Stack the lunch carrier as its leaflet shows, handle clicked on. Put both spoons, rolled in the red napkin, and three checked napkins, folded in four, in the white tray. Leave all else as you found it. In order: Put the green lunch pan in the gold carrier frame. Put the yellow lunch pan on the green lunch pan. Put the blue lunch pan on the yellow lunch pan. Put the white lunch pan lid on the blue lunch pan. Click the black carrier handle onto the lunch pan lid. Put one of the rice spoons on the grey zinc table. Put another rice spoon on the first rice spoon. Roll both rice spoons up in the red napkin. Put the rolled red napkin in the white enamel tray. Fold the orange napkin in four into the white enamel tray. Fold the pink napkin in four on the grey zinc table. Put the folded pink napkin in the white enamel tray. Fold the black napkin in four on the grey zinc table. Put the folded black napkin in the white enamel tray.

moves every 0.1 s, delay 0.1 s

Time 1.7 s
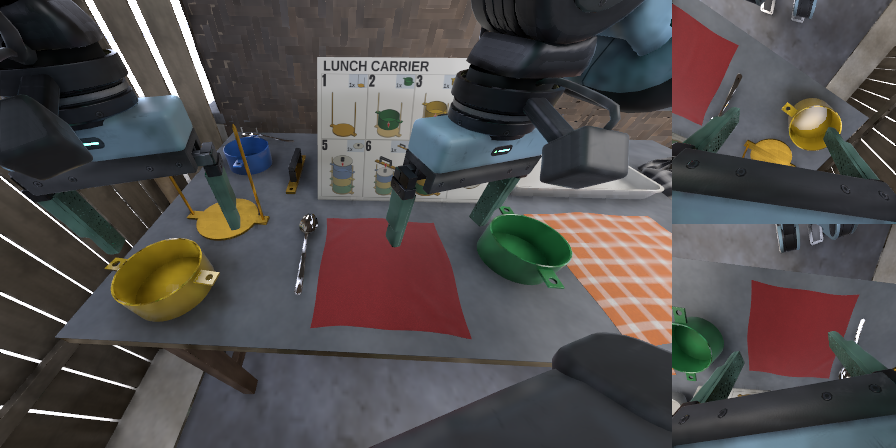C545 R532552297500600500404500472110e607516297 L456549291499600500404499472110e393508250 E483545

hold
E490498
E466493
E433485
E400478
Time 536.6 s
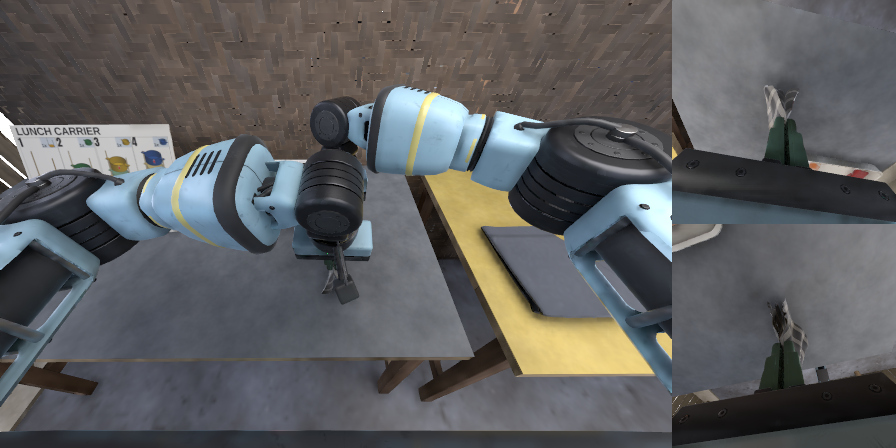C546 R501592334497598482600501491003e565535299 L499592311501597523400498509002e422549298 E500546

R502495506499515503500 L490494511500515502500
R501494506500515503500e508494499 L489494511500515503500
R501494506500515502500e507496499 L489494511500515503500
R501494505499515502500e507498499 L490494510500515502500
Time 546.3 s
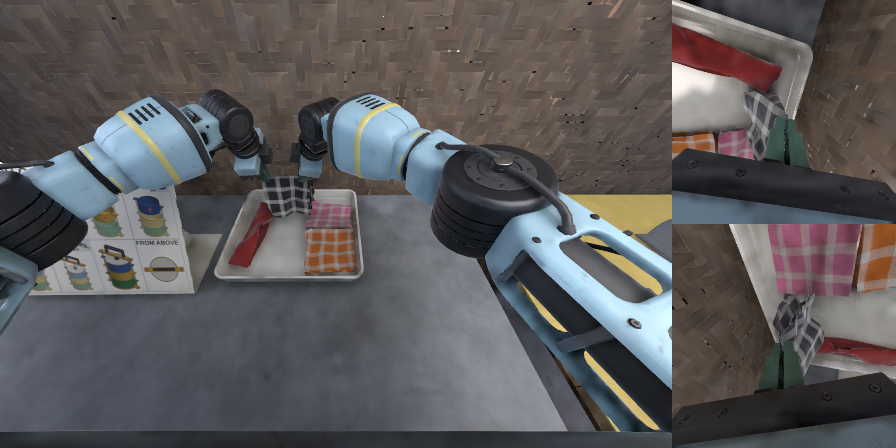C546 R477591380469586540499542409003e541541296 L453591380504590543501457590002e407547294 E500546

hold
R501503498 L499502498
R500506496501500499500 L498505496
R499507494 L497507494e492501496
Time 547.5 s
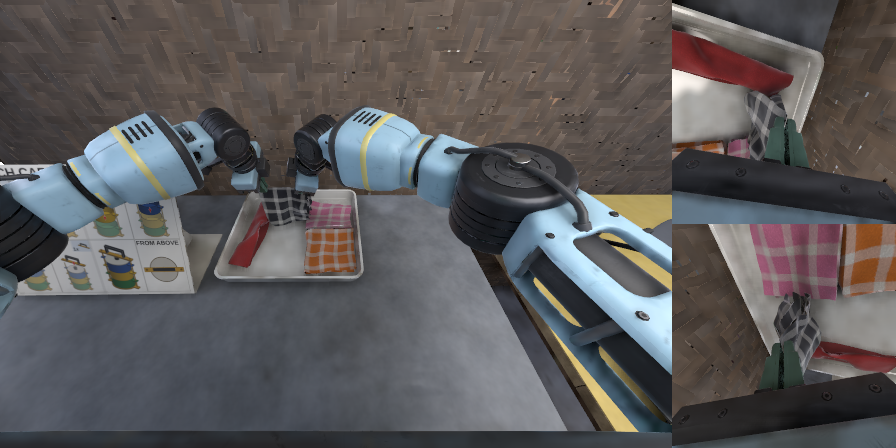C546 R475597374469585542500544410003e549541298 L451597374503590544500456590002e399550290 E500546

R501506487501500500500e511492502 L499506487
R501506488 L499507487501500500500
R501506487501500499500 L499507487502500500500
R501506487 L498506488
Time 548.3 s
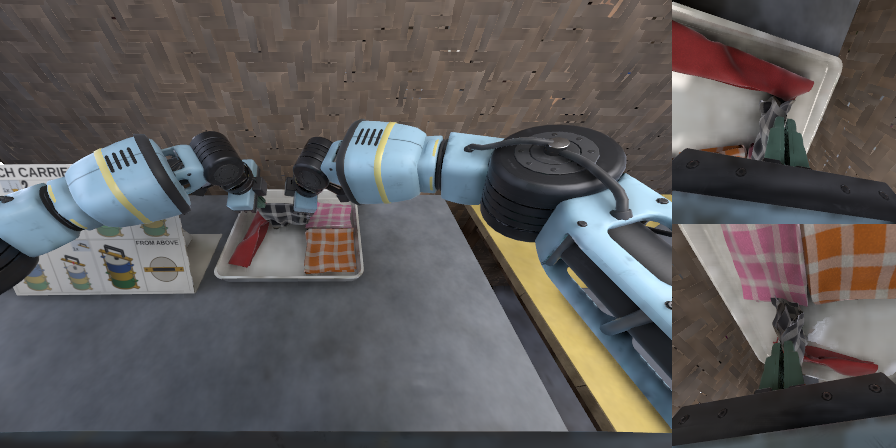C546 R475602363469584545500547412003e556537299 L451602363504588548500452588002e391553285 E500546

R502507487501500500500 L499507487501500501500
R501508488501500500500 L499508488501500501500
R501508488501500500500 L499508488502499501500
R502507487501500500500e504496500 L499507487
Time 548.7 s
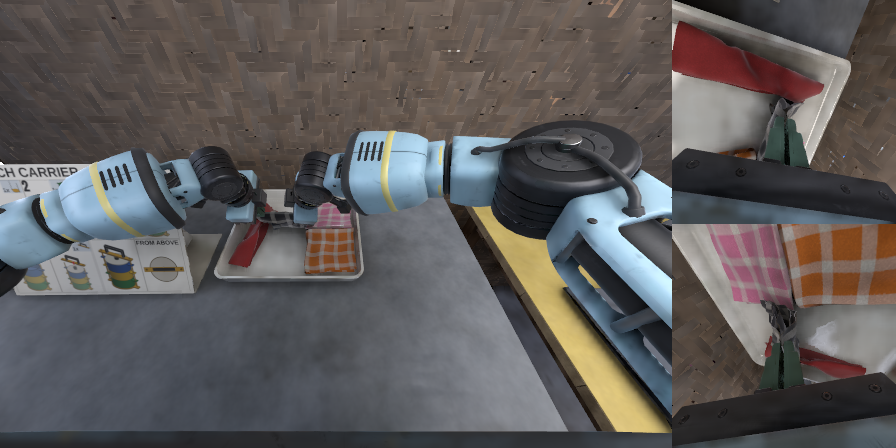C546 R475605358468582547500549413003e558536299 L451605358503587549501451587002e388555283 E500546

R502507487502500500500e503496500 L499507487501499501500
R501507487e503498500 L499507487501499501500
R501508487501500500500e503499500 L498508487501499501500
R501507488 L498508488
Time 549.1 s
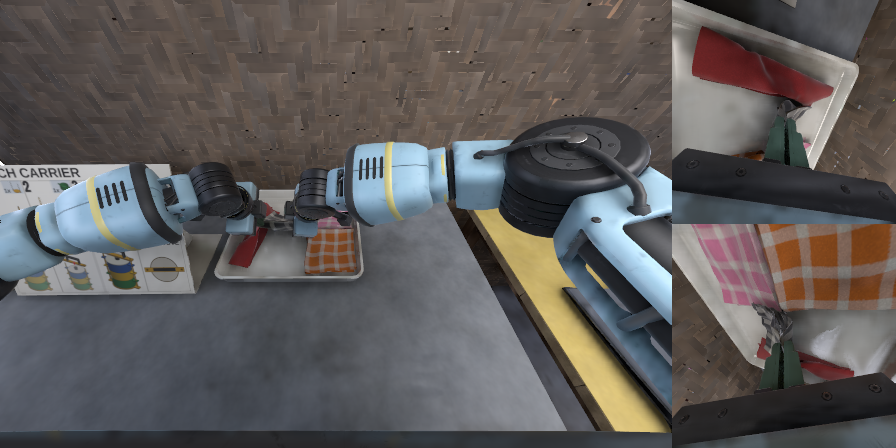C546 R475609352468581548499551414003e560536299 L451608353502586551500449586002e386556281 E500546

R501506489501500500500 L498506488501500500500
R502507489 L498507488
R502507489 L498506489
R502507489 L499507489501499501500
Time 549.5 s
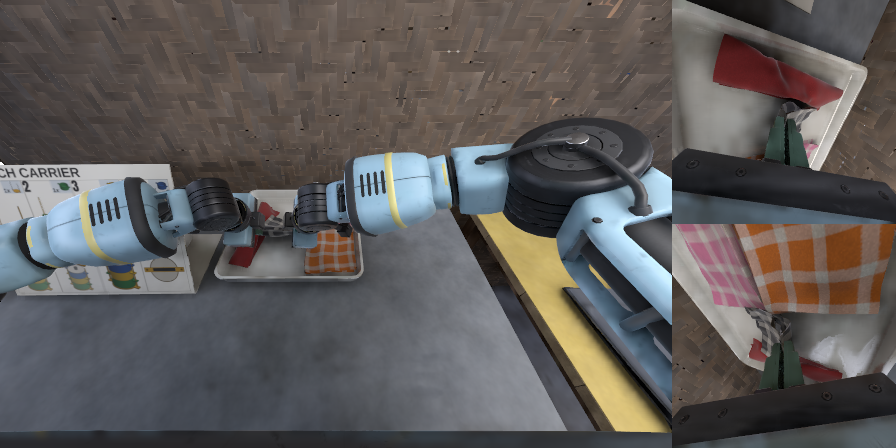C546 R475611348467581549499552415003e560536299 L451611348503585552501448585002e384558279 E500546

R501507489 L498507489e496500497
R501507489501500500500 L498507488
R501506489 L498506489
R502506488 L498507489
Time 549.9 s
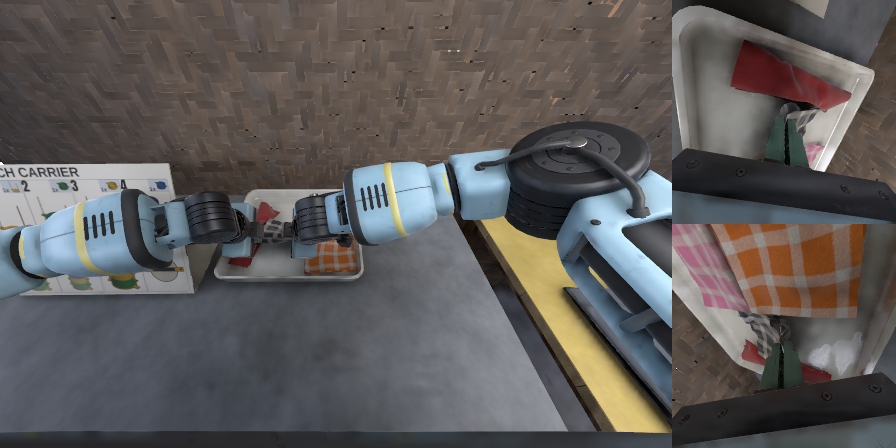C546 R474614343467580550500553415003e561537299 L451614343502585553500447585002e382558277 E500546

R501507488 L498507489501500500500
R501507489500501499500e498501500 L498506489
R501506490e496499500 L498505489
R501505490 L498505490
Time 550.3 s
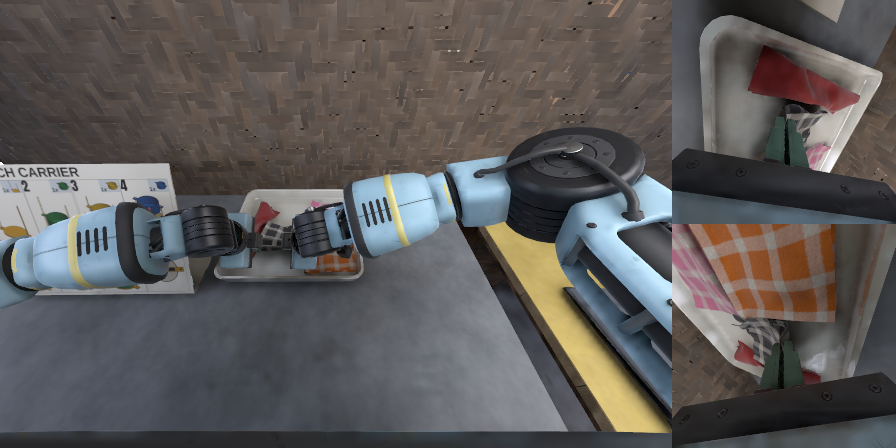C546 R474616338467580550499553415003e561538299 L450616338503584554500446584002e380560275 E500546

R502505490500501499500 L499506490
R502505490 L499505490500500500500
R501506490 L498505490
R501506490500500499500 L498505490
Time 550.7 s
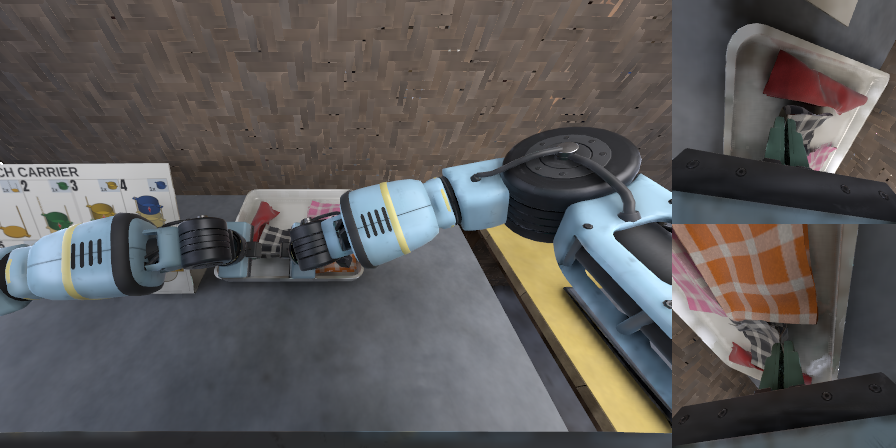C546 R474618334468580550499553415003e560539299 L450618334503584553501446584002e378561273 E500546

R501505490 L498505490
R502503494 L499504494500500500500
hold
R502501500500501499500 L498500500
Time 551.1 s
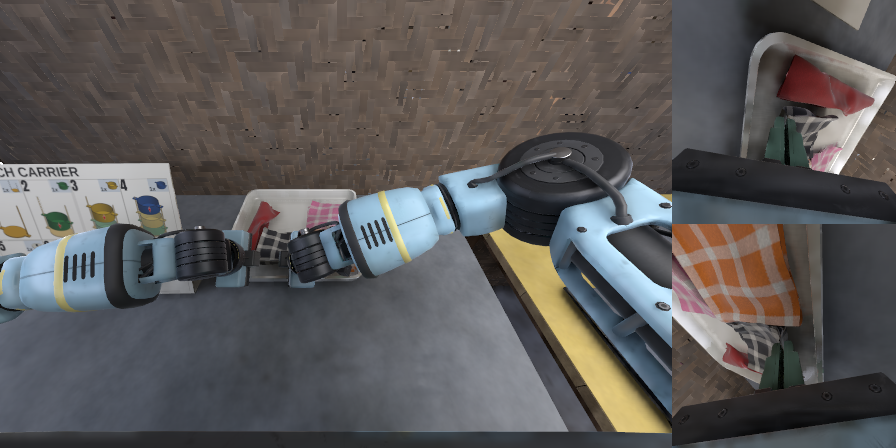C546 R474620331468580550499553415003e560540299 L450620331504584553501447584002e378562272 E500546

hold
hold
hold
R501500500500500499510 L499500500500499500510
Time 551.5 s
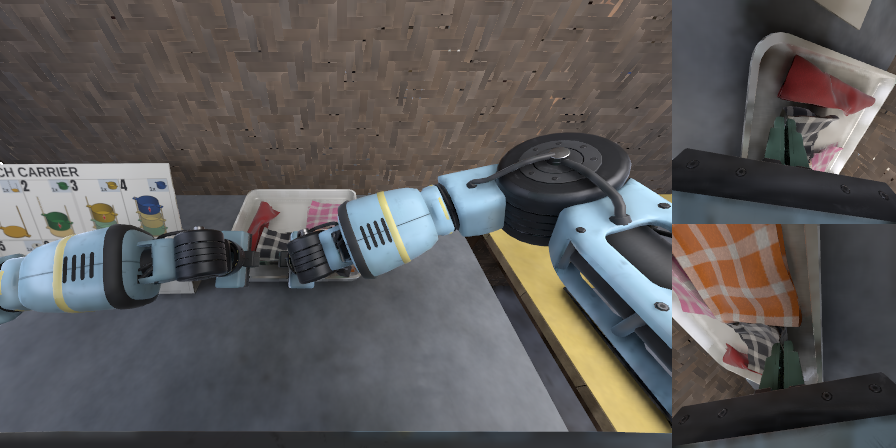C546 R474620331469580551499553415003e560540299 L450620331504584553501447585002e377562272 E500546

R501500500500500499504 L498500501500499500505
L499499501
R500500500500500500503
L501499500500500500504
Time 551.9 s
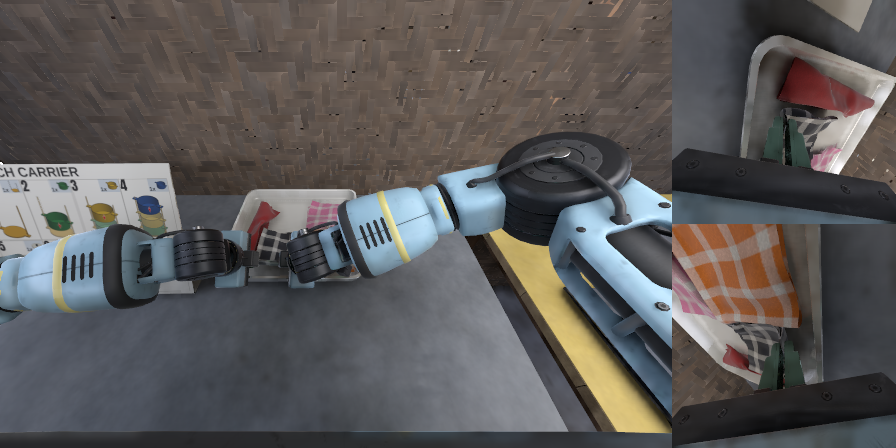C546 R474620331470581551499553415004e560539299 L450620331504585553500447585005e377562272 E500546

hold
R500500501500500500505 L500499501500500500505
hold
R500499501500500500504 L500500501500500500504
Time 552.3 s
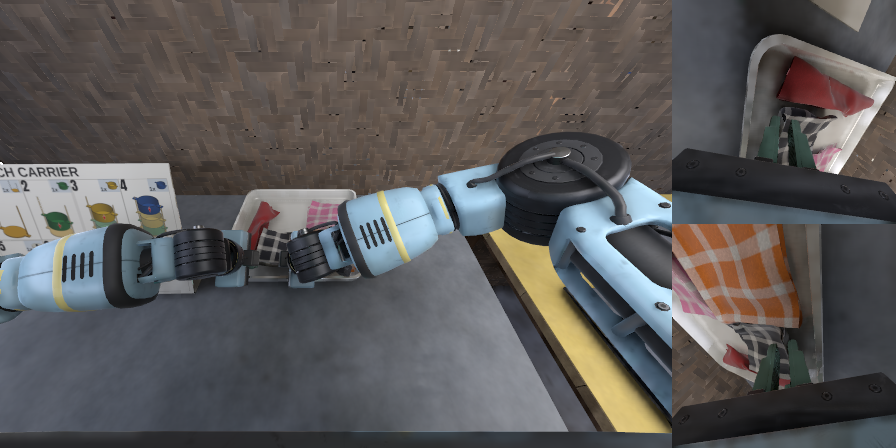C546 R474620331469581551499553415013e560540299 L450619331504585553500447585012e377562272 E500546

hold
R500498500 L500499500
R501496499 L500496499499500500500
R501493497499500500500 L500492497
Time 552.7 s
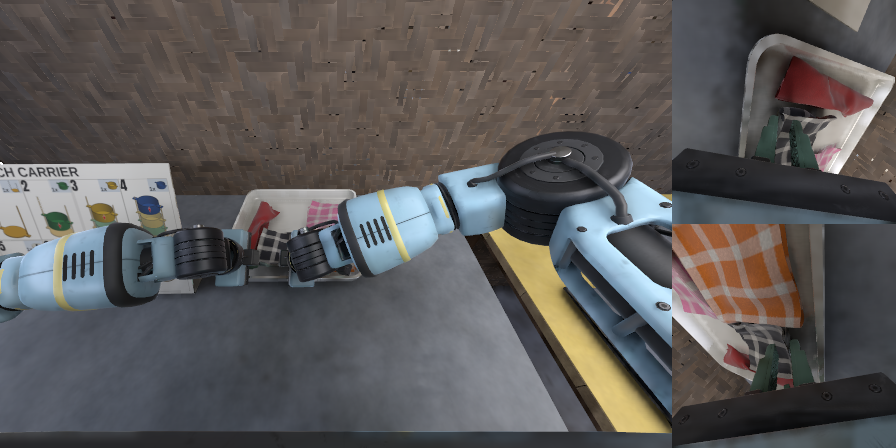C546 R474619331469581551499553415017e560539299 L450619331504585553500447585016e377562272 E500546

R501492496498500500500 L500491496498500500500
R501492496498500500503 L500492496498500500503
R501492496498500500500 L500492496
R501491496498500500503 L501491495498500500503
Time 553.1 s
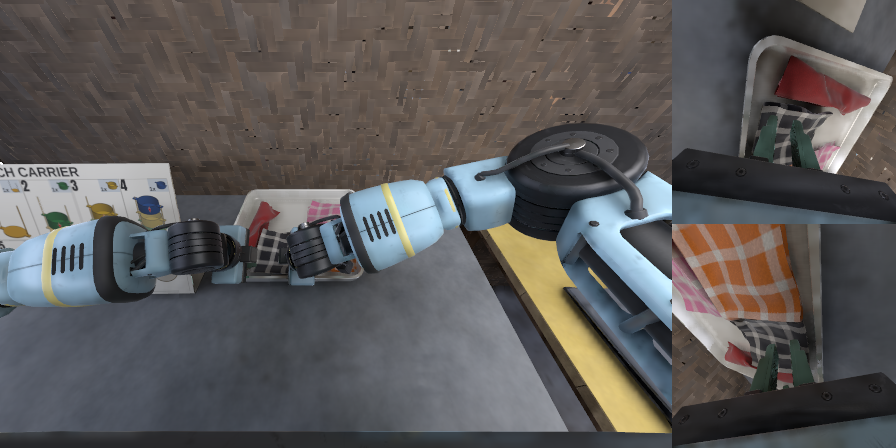C546 R475616330469582549499551414020e562536299 L450616330504586551500449586019e377560272 E500546

R503488494496500499500 L501488494496500500500
R505485493495501498503e502483498 L502485494494500500503e500487503
R506483493494501497500 L501484493494500500500
R506483493494501497500 L501484493494500500500
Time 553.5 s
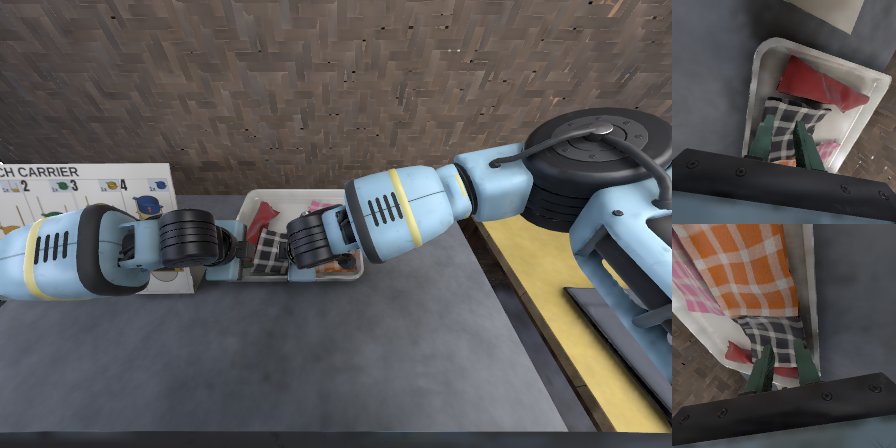C546 R476610327471585544499546411025e563531298 L450610327504589546500454589025e377555273 E500546

R507484492493501497500 L501484492493500500500
R508484492493502497505 L502483492493500500505
R512484490494502496500 L502483490494500500500
R517485488494501495503 L502485488494500500503
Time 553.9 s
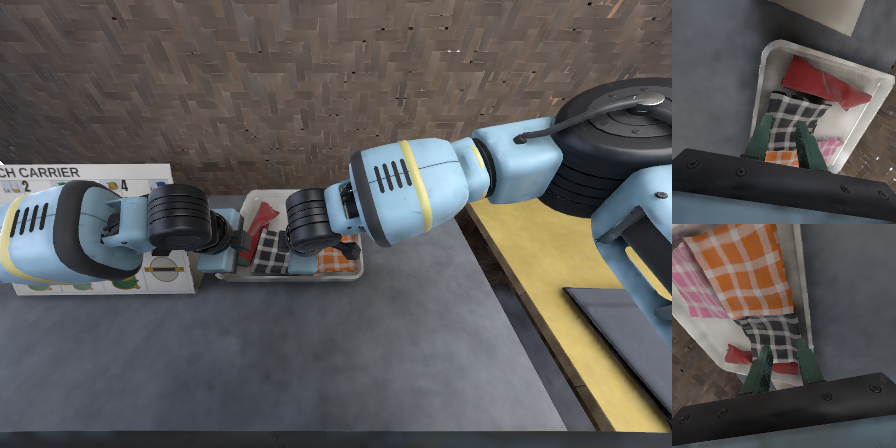C546 R480603324476590536499537407030e566525297 L451603324504593537500463593030e377552274 E500546

R519484488494501495500 L503485488494500500500
R520485488494501496500 L503485488493500500500
R520485488493502496500e514487495 L503485488493500500500
R517486489494502496500e509487495 L502486489494500500500
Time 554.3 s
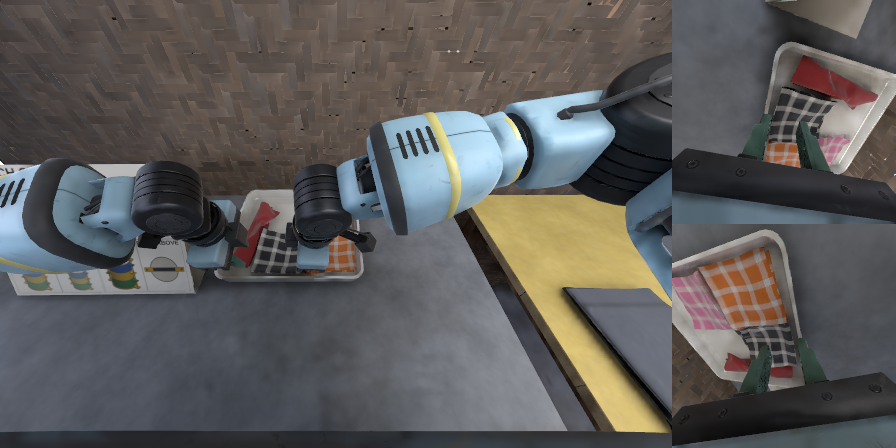C546 R488597319483594528500529404033e572520295 L452597319504596528500472596033e378549275 E500546

R510491493496501497500 L501492492
R503498497499500499503 L500497498499500500503
L500500500
hold
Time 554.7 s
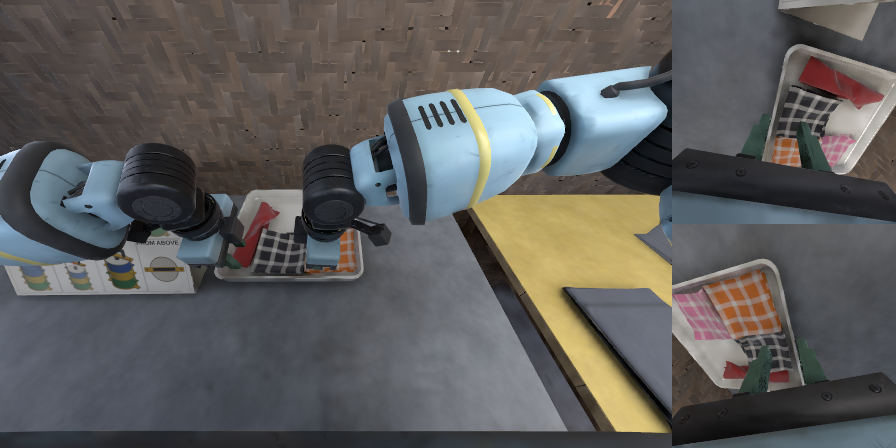C546 R492594316486596524499525403036e573518294 L452594316503597524500476597036e378547275 E500546

hold
hold
R512495495498500499500 L500496495498500500500
R523491489496500498505 L500491489497500501505
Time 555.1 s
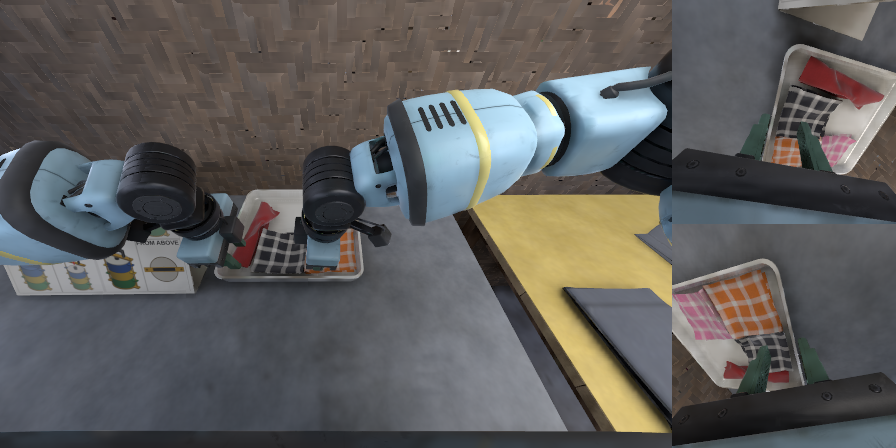C546 R493593315487596523500523403036e575518294 L452593315504597523500477597036e379547275 E500546

R529489487496500497500 L501489487496500501500
R528489486496500497504 L501489486496500501503
R527489487496501498500e524490490 L500489487496500500500
R527489487496501498503 L499489487496500500503
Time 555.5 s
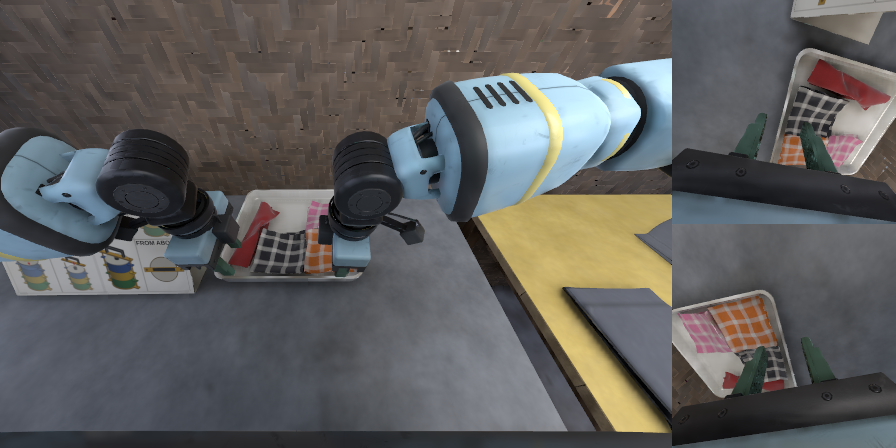C546 R505588310490598518500518402045e585514290 L452588310503598518500482598044e378545275 E500546

R528490487495500497500 L499490487495500501500
R528490487495500497503 L500490487495500501503e502490501
R528490487496500497500 L501489487496500501500
R528489487496500498503 L500489487496500501503
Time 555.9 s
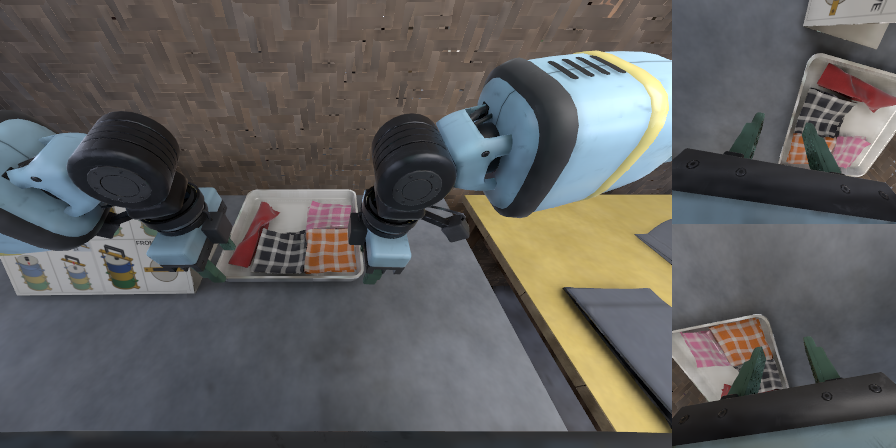C546 R517584304493599512500512401051e596512286 L452584304501599512500488599050e378541275 E500546

R528489487496500498500 L500489487495500500500
R527489487495501497503e522495486 L500489487495500500503
R527489486495500497500e520495485 L500489487496500501500
R528489487496500497503e522497484 L500489487496500501503
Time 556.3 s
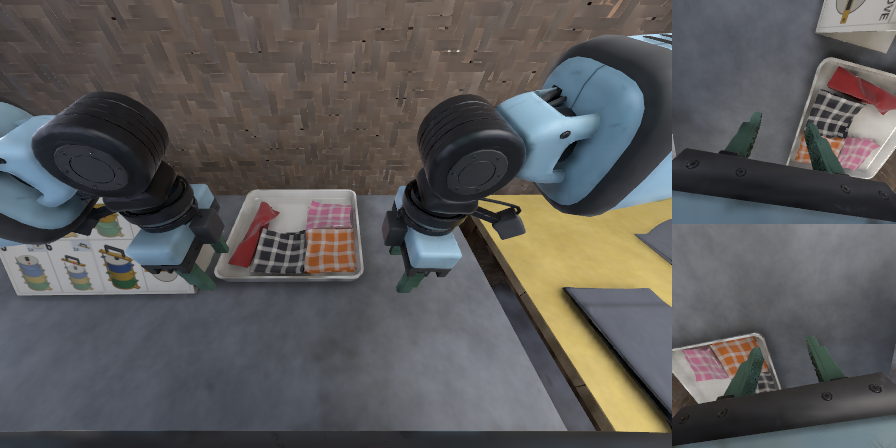C546 R529579298497600505500505400057e606511279 L452579299501600506500494600056e379539275 E500546

R528490486496500497500e522500484 L500490486496500501500
R525490488496501498500e519499484 L500490488496500500500
R516494492 L500494493
R506497498499500499500 L499497498499500500500
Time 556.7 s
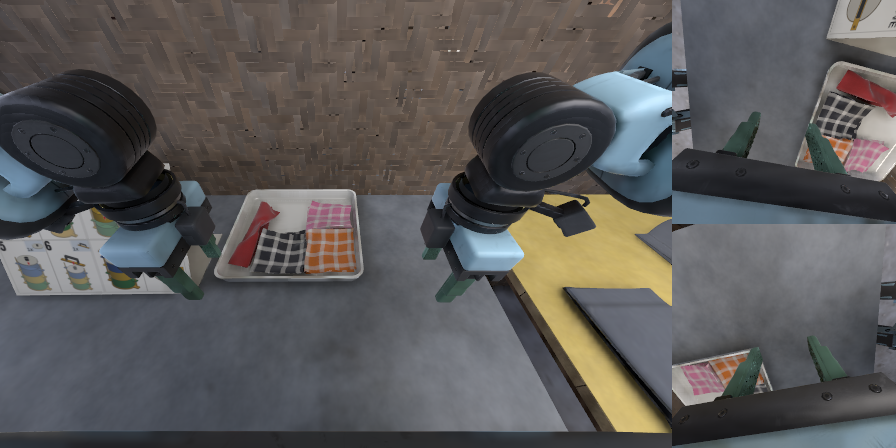C546 R539575293499600501499501400060e614511273 L452575294500600501500499600059e379537275 E500546

hold
hold
hold
hold
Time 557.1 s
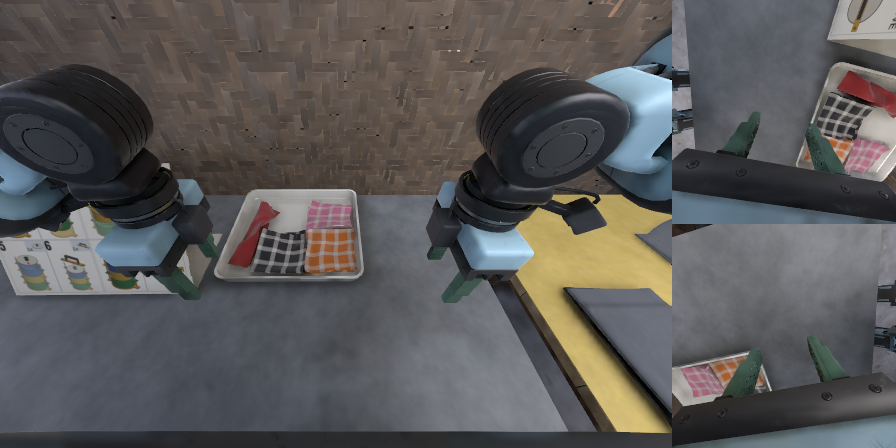C546 R539575293500600500500500400060e614511273 L452575294500600500500500600059e379537275 E500546

hold
hold
hold
hold
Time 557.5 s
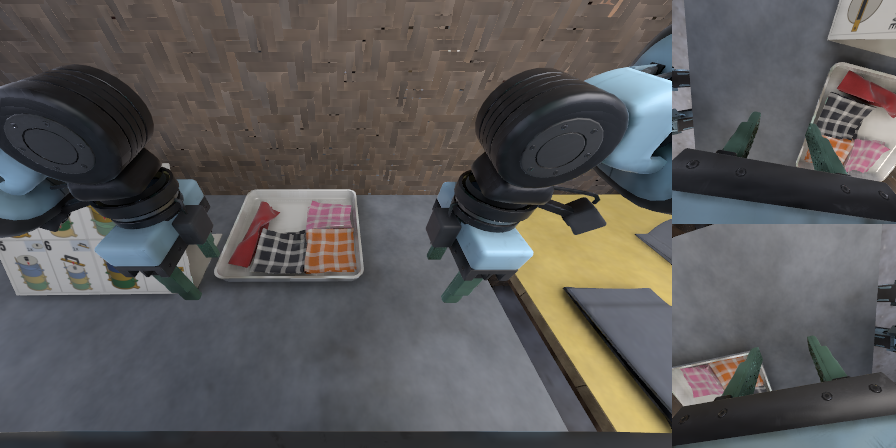C546 R539575293500600500499500400060e614511273 L452575294500600500500500600059e379537275 E500546

hold
hold
